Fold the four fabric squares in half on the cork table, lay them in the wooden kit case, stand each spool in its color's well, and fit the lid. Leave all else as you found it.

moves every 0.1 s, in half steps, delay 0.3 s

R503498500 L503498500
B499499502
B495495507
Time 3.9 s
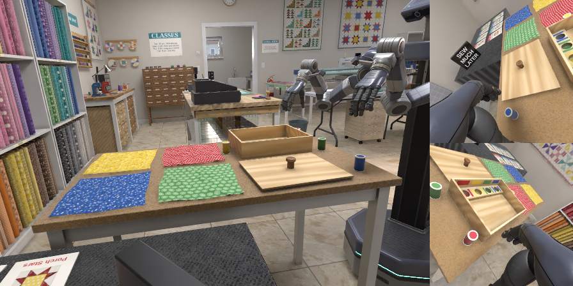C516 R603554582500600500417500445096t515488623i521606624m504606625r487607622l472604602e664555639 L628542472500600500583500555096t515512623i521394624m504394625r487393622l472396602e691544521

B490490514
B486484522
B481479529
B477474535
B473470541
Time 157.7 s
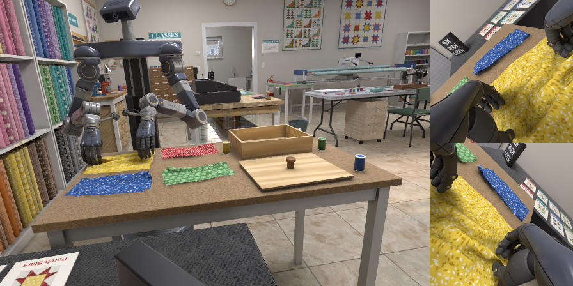C516 R374587499501600498529498404014t515534623i521561624m504564624r487560622l472563610e310563574 L420584508500600499498501600045t515483625i521423626m504423625r487422622l472421609e471564586

Ri500499500m500499500r500499500
Rm500499500r500498500l500499500
Rt500502500i500498500m500498500l500498500
Rt500503500 Lt500499500i500501500m500501500r500501500
Rt500503499i500497499m500498500r500499500 L498502501
Rt500503499i500496499m500498500r500498500l500499500 L497506503i500501500r500502500l500501500
Rl500498500 L495510504
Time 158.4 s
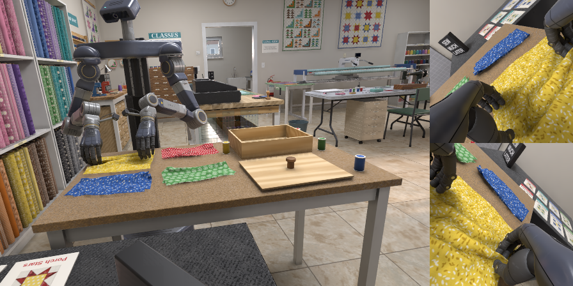C516 R374587499501600498529498404006t516538622i521559625m504561624r487557622l472559610e310563574 L420584508500600499498501600045t515483625i521423626m504423625r487422622l472421609e471564586

R500500503 L497510503
Rt500502500m500498500r500499500 L498510501
L498508501
L500506503
R500498503t500503499i500498499m500498499r500499500l500499500 L501504502
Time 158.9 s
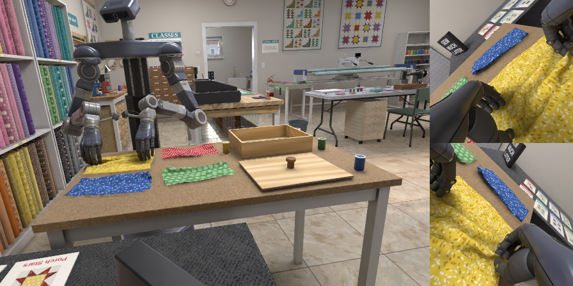C516 R374587499501600498529498404001t516541622i521556624m504559625r487555622l472557610e310563574 L419586508500600499498501600043t515483625i521424626m504424625r487424622l472421609e471564587

Ri500497499
Rm500498499r500499500
R500498500
hold
Rm500499500 L500504503500500500500t500499500
hold
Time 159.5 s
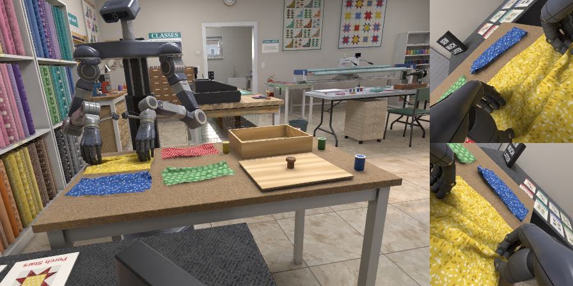C516 R374587499501600498529498404000t516541622i521556624m504557624r487554622l472556610e310563574 L419587508500600499498501600043t515482625i521424626m504424625r487424622l472421609e470564587

Lt500499500i500501500r500504500l500505500
L500504500t500495499i500504499m500502499r500506500l500507500
Lt501490498i500506499m500503499
hold
L502502499t501490499i500503500m500502500
L502502499t501493499i500503500m500502500r500502500l500501500
Lt500495500i500503500m500503500r500503500l500502500
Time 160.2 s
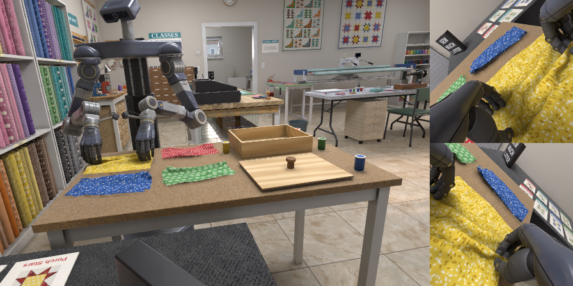C516 R374587499501600498529498404000t516541622i521556624m504557625r487554622l472556610e310563574 L419587509500600500498500600037t515479624i521428625m504426625r487430622l472428609e470564587

L501502502t500496500i500503500m500503500r500503500l500503500
L501502502i500503500m500503500r500503500l500503500
Lt500497500i500505500m500503500r500503500l500503500
L501502502t500499500r500503500l500503500
L501502502t500497499i499505499m500503500r500503500l501503500
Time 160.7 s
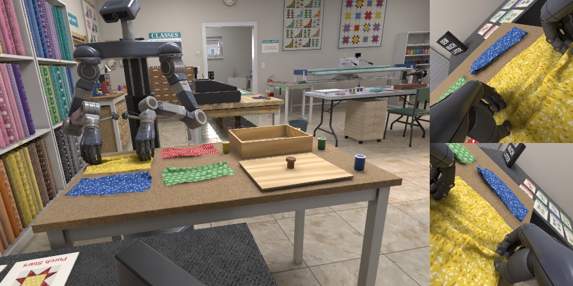C516 R374587499501600498529498404000t516541622i521556624m504557625r487554622l472556610e310563574 L419587508500600499498501600024t516469623i521431625m504430624r487433622l472430609e470564587

Lt500499500r500503500l501503500
Lt499501500i500503499
Lt500499500i500503500m500501500
L501502502t500497500i500504500m500502500l500501500
hold
L501502502t500499500r500502500l500502500
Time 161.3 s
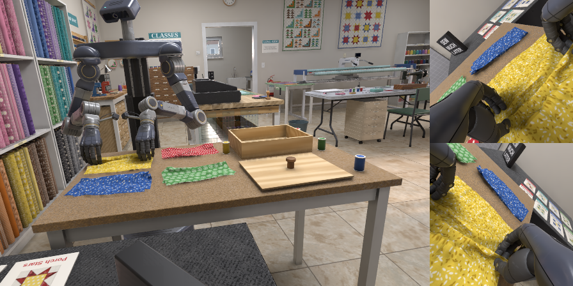C516 R374587499501600498529498404000t516541622i521556624m504557625r487554622l472556610e310563574 L419587507500600499498501600017t516466623i521434625m504434624r487438622l473436609e471564587

Lt499501500m500501500l500502500
Lt499503501r500502500l500502500
Lt499503501i500502500
Lt500503501i500501500
Lr500501500l500501500
Lm500500501
L501498502t500502501r500499500l500499500
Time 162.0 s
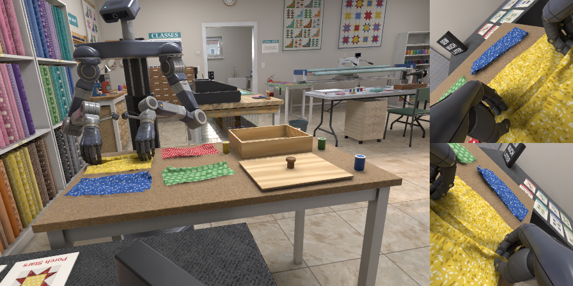C516 R374587499501600498529498404000t516541622i521556624m504557625r487554622l472556610e310563574 L419587507500600498498502600015t515467623i521436625m504436624r487441622l473439609e471564587

L500494503t500504501i500499500m500498501r500495500l500495500
L501488504t500508500i500494500m500494500r500491500l500491500
L501486507t500508500m500494500r500490500l500491500
L498488510t500505500i500495500l500493500
L499494511i500498500m500498500l500496500
L498500510
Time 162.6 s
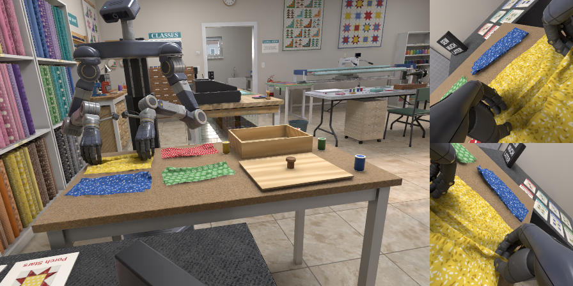C516 R374587499501600498529498404000t516541622i521556624m504557625r487554622l472556610e310563574 L419585508500600499498501600025t515473624i521433625m504433625r487434622l473433609e471564586

L498504507
L500506506
L501510504
L501510502
L498508501
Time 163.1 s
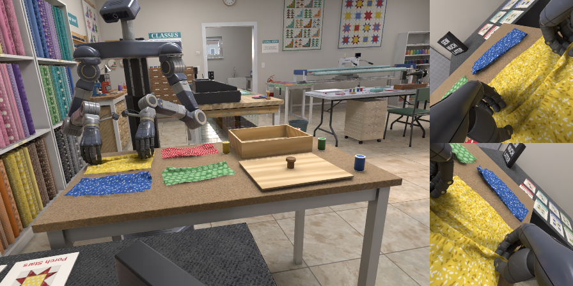C516 R374587499501600498529498404000t516541622i521556624m504557625r487554622l472556610e310563574 L419585509500600499498501600032t515477624i521430625m504430625r487429622l473427609e470564587

L500506503
L501502502
hold
Lt500501500
Lt500499500i500502500m500502500r500501500l500501500
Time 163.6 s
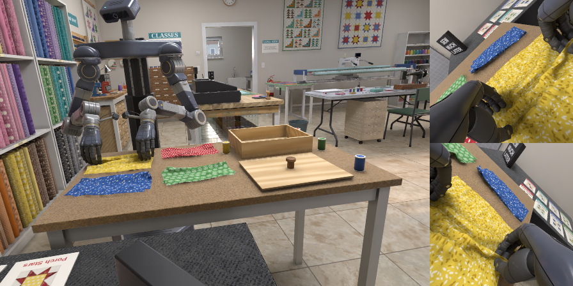C516 R374587499501600498529498404000t516541622i521556624m504557625r487554622l472556610e310563574 L419587510500600499498501600031t515476624i521430625m504429625r487429622l473427609e470565589

Lt500496500m500501500r500505500l500506500
L502502499t501491498i500504499m500502499
Lt501489498i500504499m500503499r500504500
L500502497497500500500t501490498r500502500
L500500497i500502500m500502500r500502500l500501500
L502500499t500496499i500502500m500502500l500502500
L502500499t500497500i500502500m500502500r500502500
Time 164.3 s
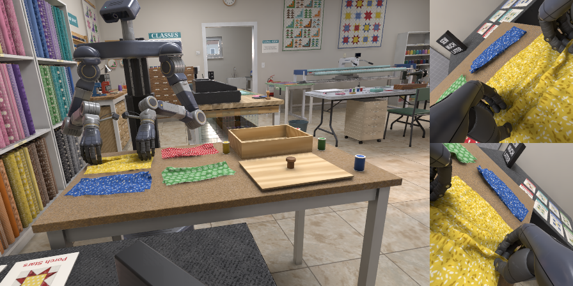C516 R374587499501600498529498404000t516541622i521556624m504557625r487554622l472556610e310563574 L419587509500600499498501600025t515473624i521433625m504431625r487434622l472433609e470565589

L502500499t500497500i500502500m500502500r500502500l500502500
L502500499i500502500m500502500r500502500l500502500
L502500499t500497499i500502500m500502500r500502500l500502500
L502500499i500502500m500502500r500502500l500502500
Lt500498500r500502500l500502500
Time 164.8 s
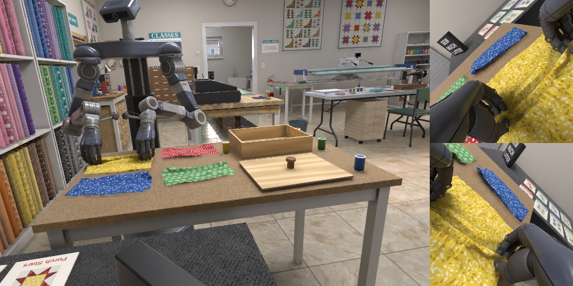C516 R374587499501600498529498404000t516541622i521556624m504557625r487554622l472556610e310563574 L419587508500600498498502600013t516464622i521437624m504435624r487437622l472435609e470565589

L500500500t500498500i500501500m500501500
L502500499i500501500m500501500r500502500l500501500
Lt500498500i500502500m500502500l500502500
Lr500502500
Lt500498500
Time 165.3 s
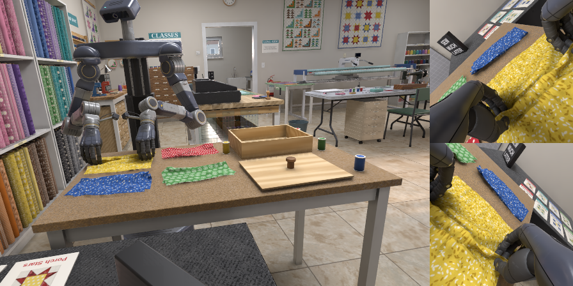C516 R374587499501600498529498404000t516541622i521556624m504557625r487554622l472556610e310563574 L419587508500600498498502600007t516461622i521440624m504438624r487440622l472438609e470565588

Li500502500m500502500r500502500l500502500
Lt500498500
Lt500498499m500502500r500502500
Lt500498499i499503499m500502500l500501500
Lt500498499r500502500l500502500
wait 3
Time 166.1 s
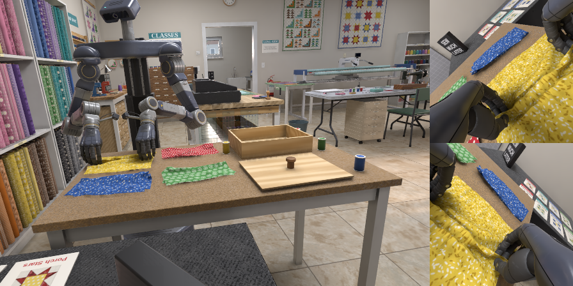C516 R374587499501600498529498404000t516541622i521556624m504557625r487554622l472556610e310563574 L419587507500600498498502600001t516457622i521442625m504441624r487444622l472442609e470564588

L498498501
hold
L501498502
hold
L500496503
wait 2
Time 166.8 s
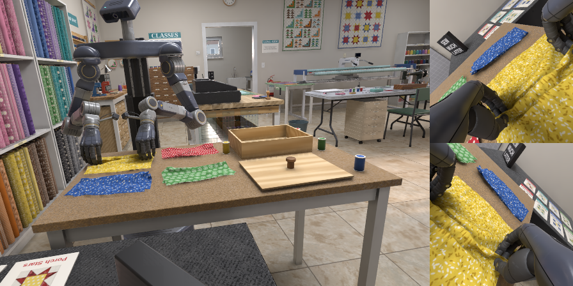C516 R374587499501600498529498404000t516541622i521556624m504557625r487554622l472556610e310563574 L419587507500600498498502600000t516457621i520443624m504443624r487446622l472444609e470564588

hold
R501494502 L500494500
R498488501 L502488499
R498484501 L502484499
R498480501501500502500 L503480500
R500478500 L503478500
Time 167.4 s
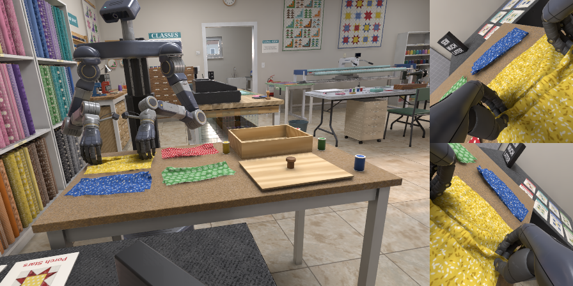C516 R374586499501600498529498404000t516541622i521556624m504557625r487554622l472556610e311563574 L419586507500600498498502600000t516457621i520443624m504443624r487446622l472444609e470564587

R500478500 L502478499503500500500
R497478500501500502500 L502478499
R497480500 L502480499
R500482500 L502482499
R500486500 L502484499503500500500
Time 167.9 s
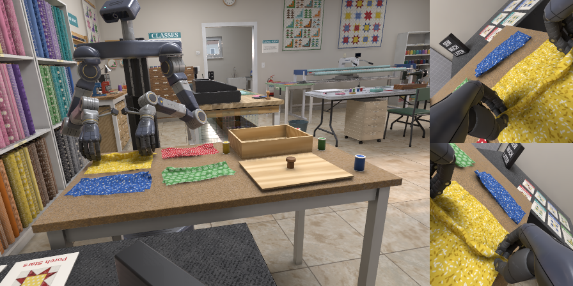C516 R374582498500600498529498404000t516541622i521556624m504557625r487554622l472556610e311563571 L420582507500600498498502600000t516457621i520443624m504443624r487446622l472444609e471563583

R500492503
R498496501502500499500
L500500503
hold
hold
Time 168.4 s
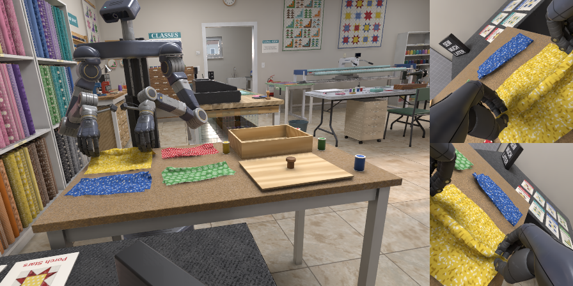C516 R373577498500600499529499404000t516541622i521556624m504557625r487554622l472556610e311562567 L420577506500600501498499600000t516457621i520443624m504443624r487446622l472444609e472561578

hold
hold
L501500502
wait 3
R502486493 L501484492
R503470485 L503470482
R503464479 L505464478
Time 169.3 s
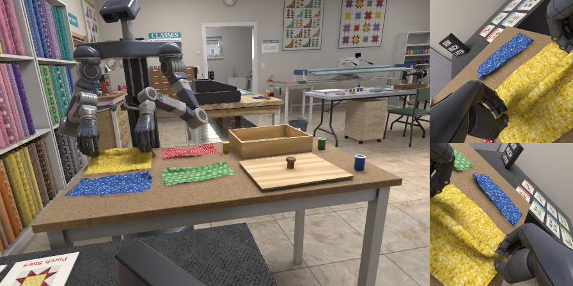C516 R373577498500600500529500404000t516541622i521556624m504557625r487554622l472556610e311562567 L420577506500600501498499600000t516457621i520443624m504443624r487446622l472444609e472561579

R503462476 L505462478e512474456
R503460476 L505460478e512472456
R503460479 L505460478e508474459
R503462482 L503462479e505476462
R504464483 L503464482e503478466
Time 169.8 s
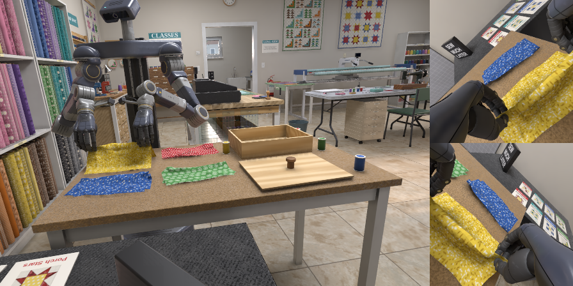C516 R374569493500600500529500404000t516541622i521556624m504557625r487554622l472556610e310558557 L421569501500600501498499600000t516457621i520443624m504443624r487446622l472444609e474557570

R504468483 L503468485e504480471
R503472485 L503472485
R501474489 L502474487
R501478492 L502478490
R500482494 L502482493
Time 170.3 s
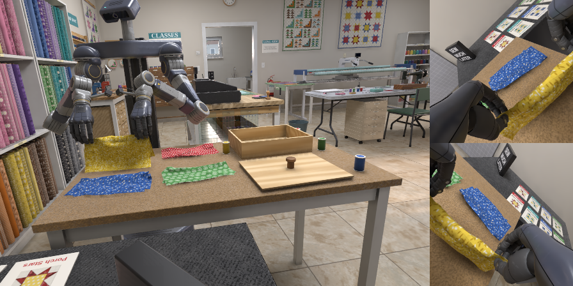C516 R375560487500600500529500404000t516541622i521556624m504557625r487554622l472556610e309552545 L422560495500600501498499600000t516457621i520443624m504443624r487446622l472444609e476551560

R502486496 L502486496
hold
R500500503 L500500503
R498510513 L499510511
R497518521 L497520521
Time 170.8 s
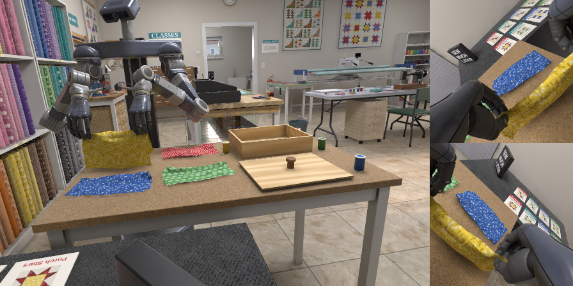C516 R375555485500600500529500404000t516541622i521556624m504557625r487554622l472556610e310548540 L422555492500600501498499600000t516457621i520443624m504443624r487446622l472444609e476547556

R498524525 L495526525
R496528527 L496528527497500500500
R495528528497500500500 L498526528
R495526528494500500500 L496526529494500500500
R496524529494500500500e497524549 L496524529494500500500e500522540
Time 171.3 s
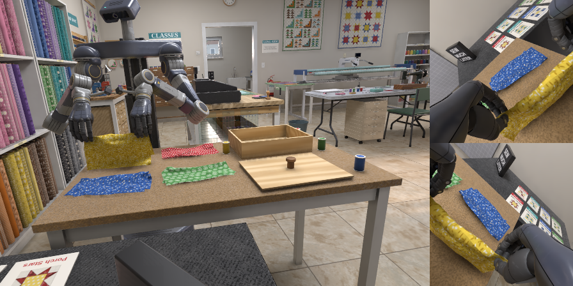C516 R375560489500600500529500404000t516541622i521556624m504557625r487554622l472556610e310551544 L421560496500600500498500600000t516457621i520443624m504443624r487446622l472444609e475550559

R495524531494500500500e498524554 L496524529494500500500e500520540
R495524531494500500500 L495524531494498500500e496522542
R495524531496500498500 L495524531494500500500
R495524531496500498500 L496524532494500500500
R495524531493500498500 L497524531494500500500
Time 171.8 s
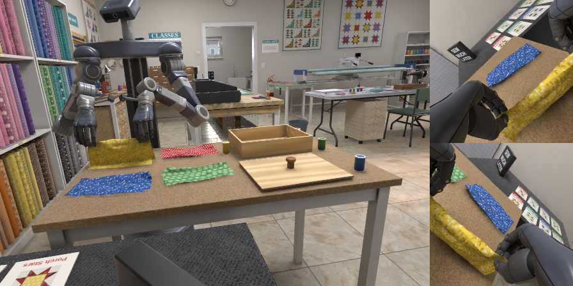C516 R373566495501600496529495404000t516541622i521556624m504557625r487554622l472556610e310559558 L421566503500600496498504600000t516457621i520443624m504443624r487446622l472444609e475557570

R496522529 L496522529494500500500
R496520529497500500500 L495522528
R495522528 L495522528
R495522525 L496522527500500500500
R496520527 L496520527
